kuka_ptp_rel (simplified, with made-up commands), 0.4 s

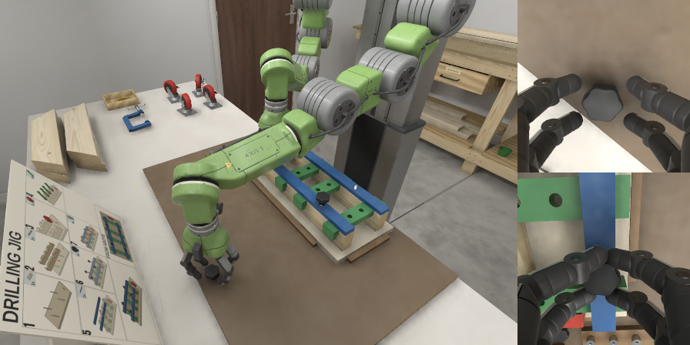R joints -38 -32 79 68 115 154 153, 360 17 994, 0 0 -100, 100 -1 0, 0, tips 22 -4 141, 18 9 144, -18 9 144, -18 -15 146. L joints 2 41 27 15 31 -100 -16, 661 214 899, 0 0 -100, -70 71 0, 36, tips 18 26 147, 18 -26 147, -18 -26 147, -18 26 147. Torso joints 794. Base. Camera 767 610 1481, -40 -68 -61, -86 52 -1

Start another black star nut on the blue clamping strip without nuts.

R: PTP_REL {A1 0.12, A2 0.39, A3 -1.12, A4 0.49, A5 0.52, A6 -0.59, A7 0.40}
L: PTP_REL {A1 0.00, A2 0.22, A3 -0.25, A4 -0.06, A5 -0.04, A6 0.09, A7 -0.04}
L: GRIP(35.7)
